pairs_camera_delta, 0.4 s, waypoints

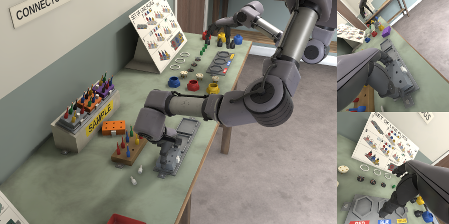R 233 -336 1643, -19 73 65, -74 -54 39, 96, tips 15 -12 123, 26 105 124, 5 106 125, -16 106 122, -40 102 103. L 0 142 1132, 1 83 56, -33 53 -78, 76, tips 15 -3 124, 25 -93 125, 5 -94 126, -12 -43 56, -28 -40 51. Base. Camera 786, 0 -83 -56

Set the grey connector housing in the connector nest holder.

R: position x=+1 y=+0 z=+0 | L: position x=-2 y=+1 z=+2 rotation rx=+0.1 ry=-0.1 rz=+0.0 grip=-15 thumb thumb_x=+3 thumb_y=-34 thumb_z=-3 index index_x=-1 index_y=+18 index_z=+0 middle middle_x=+0 middle_y=+17 middle_z=-2 ring ring_x=+0 ring_y=+0 ring_z=+0 little little_x=+0 little_y=+1 little_z=+0
